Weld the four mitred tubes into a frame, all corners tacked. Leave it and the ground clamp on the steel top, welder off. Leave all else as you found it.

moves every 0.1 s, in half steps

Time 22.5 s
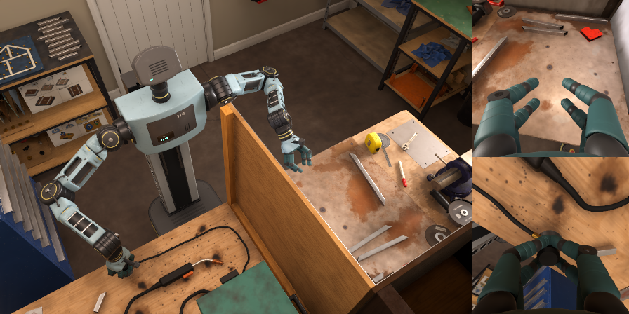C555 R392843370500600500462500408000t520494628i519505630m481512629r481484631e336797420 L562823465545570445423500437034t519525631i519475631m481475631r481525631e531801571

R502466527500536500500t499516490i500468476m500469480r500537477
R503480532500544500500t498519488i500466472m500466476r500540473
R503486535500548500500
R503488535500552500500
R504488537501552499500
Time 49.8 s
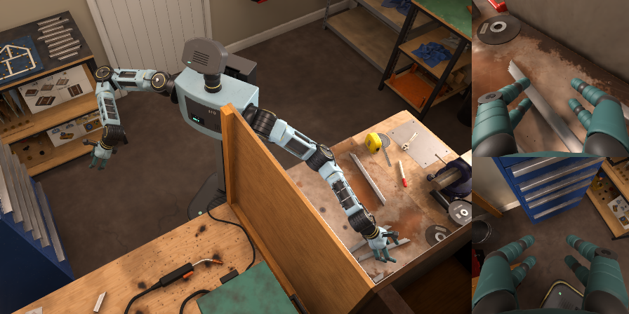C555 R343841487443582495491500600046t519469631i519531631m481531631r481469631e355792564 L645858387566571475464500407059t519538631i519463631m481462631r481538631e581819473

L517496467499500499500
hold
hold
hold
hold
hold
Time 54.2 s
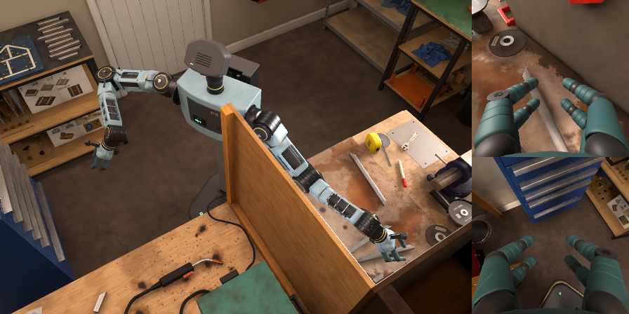C555 R345841486443582495491500600046t519469631i519531631m481531631r481469631e357792564 L648848383568571481473500404034t519525631i519475631m481475631r481525631e566828454

hold
hold
hold
L506488503500486500500
L507476507500472500500
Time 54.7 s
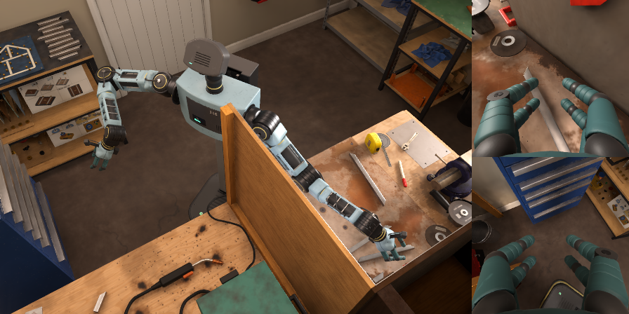C555 R344841487443582495491500600046t519469631i519531631m481531631r481469631e356792564 L647847383568571482474500403034t519525631i519475631m481475631r481525631e566827453

L503468508500460500500
L496468513500454500500
L488474513500452500500
L482478513500452500500
L475484512500452500500
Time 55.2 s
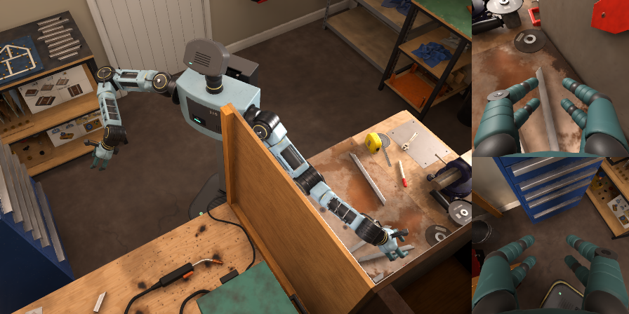C555 R344841487443582495491500600046t519469631i519531631m481531631r481469631e356792564 L646842385570571502503500400034t519525631i519475631m481475631r481525631e566821446

L472488512500454500500
L479492511500466500500
hold
L495498506
hold
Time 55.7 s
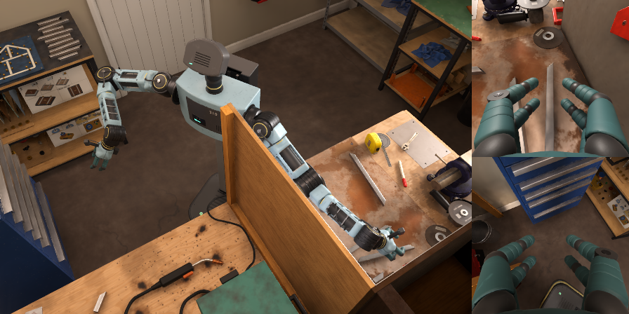C555 R344841487443582495491500600046t519469631i519531631m481531631r481469631e356792564 L643841387568571517524500403034t519525631i519475631m481475631r481525631e565816441

hold
hold
L503536503
L504570504
L504584504
L504576504
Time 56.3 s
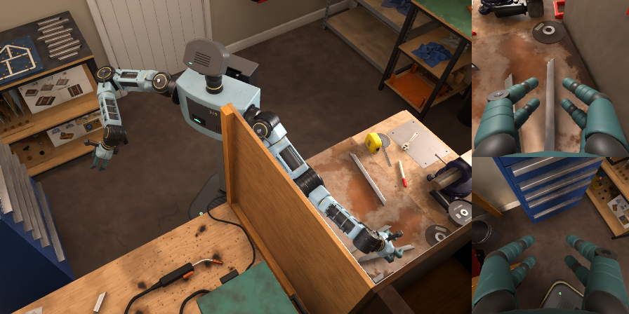C555 R344841487443582495491500600046t519469631i519531631m481531631r481469631e356792564 L643849387568571518524501403034t519525631i519475631m481475631r481525631e564817442

L502560504
L500548503
L499532501
hold
hold
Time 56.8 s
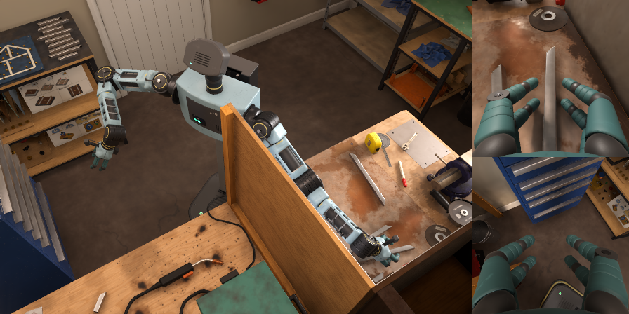C555 R344841487443582495491500600046t519469631i519531631m481531631r481469631e356792564 L644858387568571517524501403034t519525631i519475631m481475631r481525631e564818442

hold
L499498504
hold
hold
hold
Lm500508500r500492501
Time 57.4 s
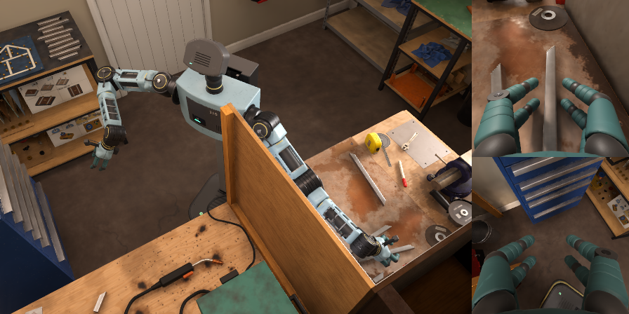C555 R344841487443582495491500600046t519469631i519531631m481531631r481469631e356792564 L644858388568571517524500403034t519525631i519475631m481475631r481525631e564818442

Lm500509501
Lm500509501r500493502
Lm500509500r500493502
Lr500493501
Lm500509498r500491500
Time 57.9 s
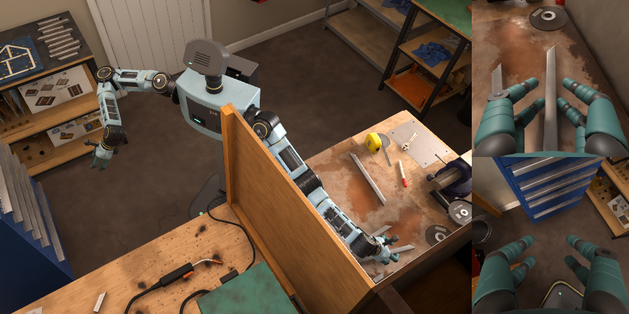C555 R344841487443582495491500600046t519469631i519531631m481531631r481469631e356792564 L643858387568571517524500403034t519525631i519475631m481485632r481517634e564818442

Lm500511497r500491499
Lm500515495
Lm500516494
hold
hold
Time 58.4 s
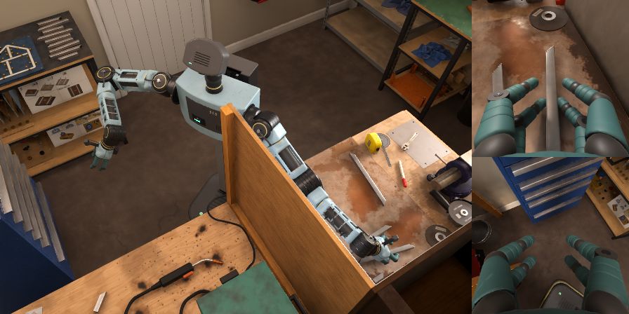C555 R344841487443582495491500600046t519469631i519531631m481531631r481469631e356792564 L643858388568571517524500403034t519525631i519475631m481487632r481518635e564818442

L502460504
L499416513
L487384532
R499500504 L468380552499502499500m500512494e507538539
L449400543499510499500
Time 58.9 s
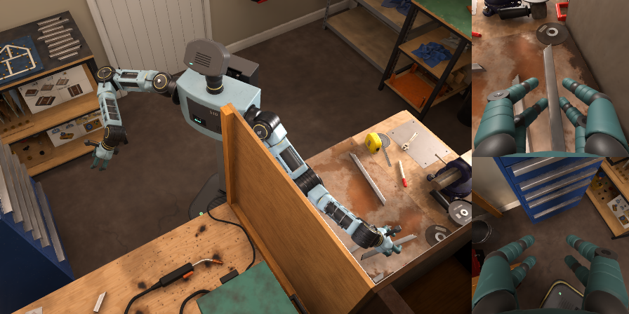C555 R344841487443582495491500600046t519469631i519531631m481531631r481469631e356792564 L641842392569571516523500403034t519525631i519475631m481490631r481520636e564821445

L438424517500522500500
L431452474500534500500
L430472449503540500500
L447484451501534499500
L468492470
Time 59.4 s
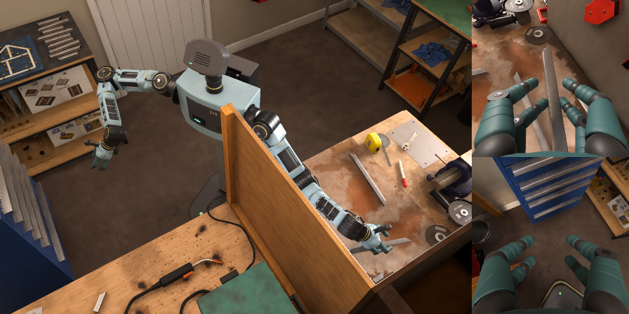C555 R344841487443582495492500600046t519469631i519531631m481531631r481469631e356792564 L629834386571570502502500400034t519525631i519475631m481490631r481520636e562827449

hold
hold
hold
L499496501499500501500
hold
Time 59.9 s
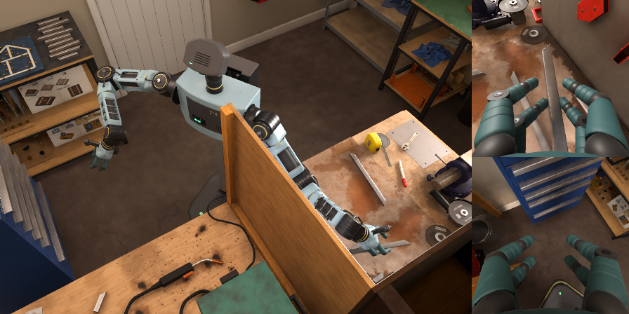C555 R344841487443582495491500600046t519469631i519531631m481531631r481469631e356792564 L628834385571570500500500400034t519525631i519475631m481490631r481520636e561828449

hold
B496500498
B489499496
B480498493
B471498490
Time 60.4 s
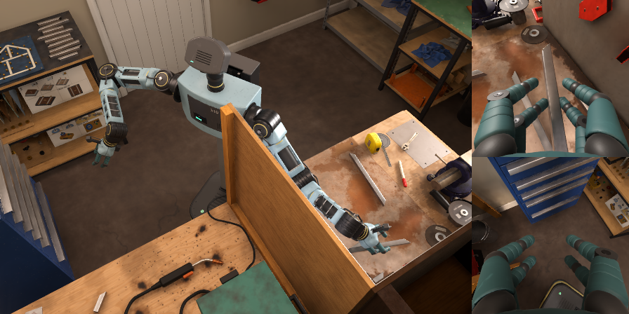C555 R346841493443582496493500600046t519469631i519531631m481531631r481469631e359792569 L628834388571571499499500400034t519525631i519475631m481490631r481520636e562828451

B463497486
B456497484
L499498504 B450496481
B444496479
B439496477
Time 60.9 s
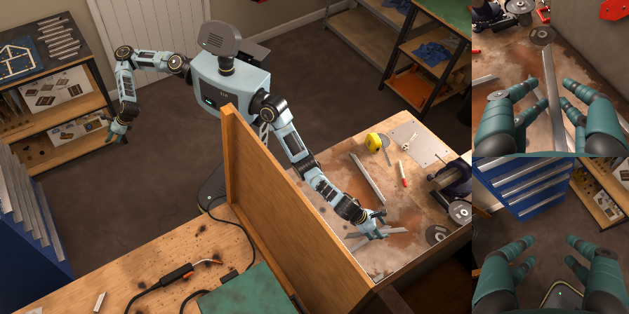C555 R355841526443582500500500600046t519469631i519531631m481531631r481469631e372792598 L630834401570571494492500400034t519525631i519475631m481490631r481520636e567828468

B434496476
B430495475
B428495474
B427495473
B426496472
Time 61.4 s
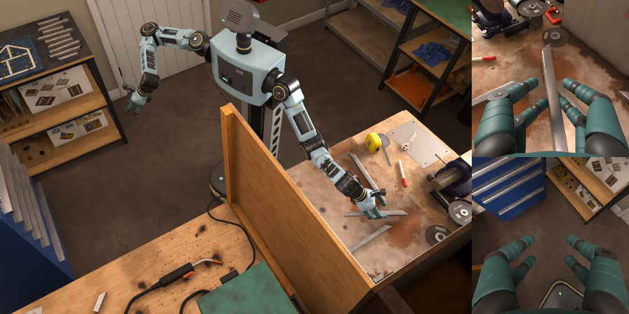C555 R372841571443582505509500600046t519469631i519531631m481531631r481469631e395792640 L634834421570571488483500402034t519525631i519475631m481490631r481520636e578828493

B426496472
B428496473
B430495474
B434495476
B438496477
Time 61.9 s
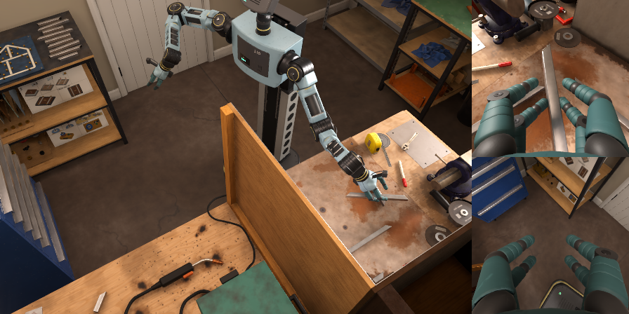C555 R393841614444582510518500598046t519469631i519531631m481531631r481469631e423792681 L640834440568571481473500404034t519525631i519475631m481490631r481520636e591828517

B444496479
B449496481
B456497484
B463498486
B471498489
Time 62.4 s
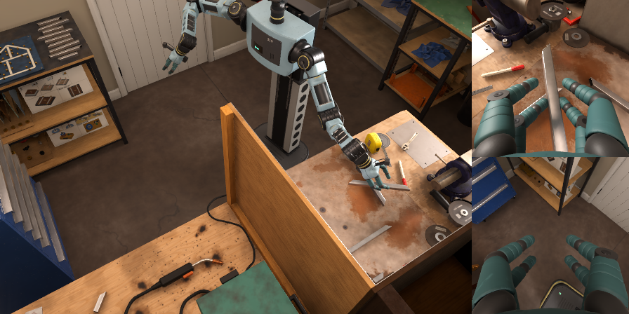C555 R410841640445582514524500597046t519469631i519531631m481531631r481469631e444792707 L645834452567571477467500405034t519525631i519475631m481490631r481520636e601828532

B479498492
B488499496
hold
hold
L461496486500514500500 B500500500
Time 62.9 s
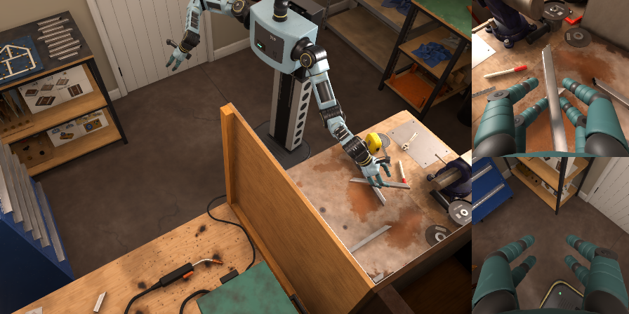C555 R412841644445582514525500597046t519469631i519531631m481531631r481469631e450792713 L645834453567571476466500406034t519525631i519475631m481490631r481520636e604828536

L428492477500530500500
L403488473500544500500
L393486472500548500500
L387490472500550500500e482514508
L386492473500550500500e485514508
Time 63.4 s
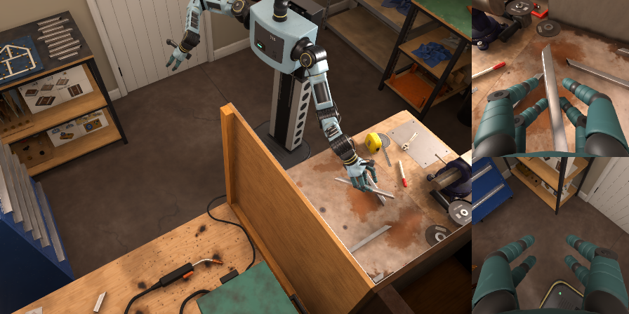C555 R412841645445582514525500597046t519469631i519531631m481531631r481469631e450792713 L627833447558571459442500419034t519525631i519475631m481490631r481520636e600830537

L384496478500552500500e485514510
L385498483500552500500e482516511
L382498489499552501500e482516511
L381500493500550503500
L381502499500550503500
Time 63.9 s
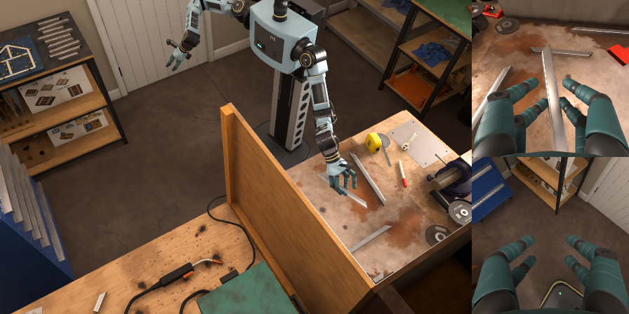C555 R412841645445582515525500597046t519469631i519531631m481531631r481469631e450792713 L604833443541571442418500443034t519525631i519475631m481490631r481520636e597833539

L380502503501552501500
L380504509500552500500
L380504515500552500500e486516515
L380508520499552501500e489516515
L379508524500552503500e491514516
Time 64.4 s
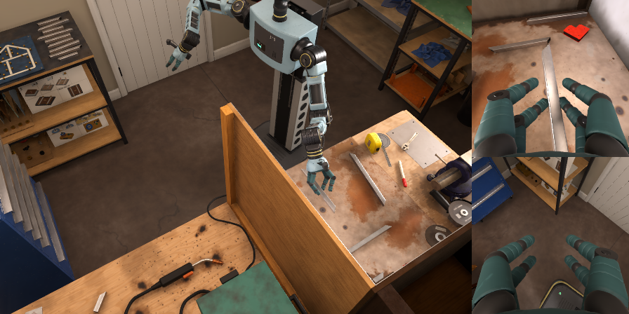C555 R412841645445582514525500597046t519469631i519531631m481531631r481469631e450792713 L580834445519571432404501474034t519525631i519475631m481490631r481521636e593837541

L379510530500552503500e488514516
L385508533501548501500e489512515
L418506527500536500500
L451502517
hold
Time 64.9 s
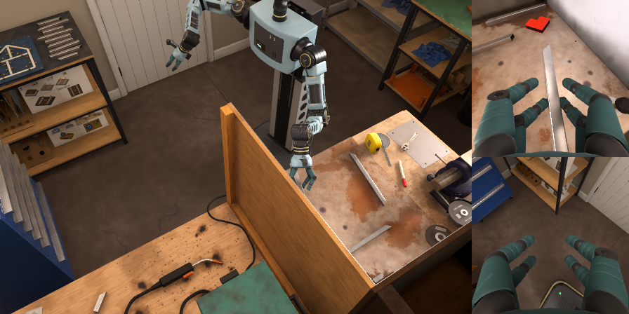C555 R412841645445582514525500597046t519469631i519531631m481531631r481469631e450792713 L562836449502571429400501498034t519525631i519475631m481490631r481521636e592839544

hold
hold
hold
L506536503501510501500
L510572504501520501500
L513598504501524501500
